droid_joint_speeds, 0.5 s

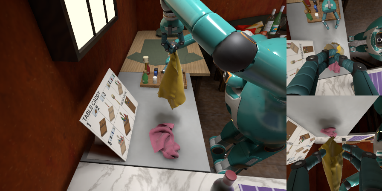R joints 53 79 -46 108 142 -53 -166, 426 -156 181, -1 89 -46, -100 -1 0, 40, tips 0 -29 145, 12 28 147, -12 28 146. L joints 126 48 -71 77 -52 96 -127, 448 13 428, -10 -30 -95, -98 21 3, 0, tips 0 8 145, 12 -3 147, -12 -3 146. Torso joints 463. Base. Camera 484 719 711, 11 -78 -61, -99 -11 -4

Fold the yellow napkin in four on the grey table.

[0.00, 0.00, 0.00, 0.00, 0.00, 0.00, 0.00, 0.68, 0.000, 0.000, 0.000, 0.000, 0.000, 0.000, 0.000, 0.000, 0.000, -0.38, 0.23, 0.29, 0.10, 0.28, -0.25, -0.32, 1.00, 0.000, 0.000, 0.000, 0.000, 0.000, 0.000, 0.000, 0.000, 0.000, 0.000, 0.000, 0.000, 0.000]
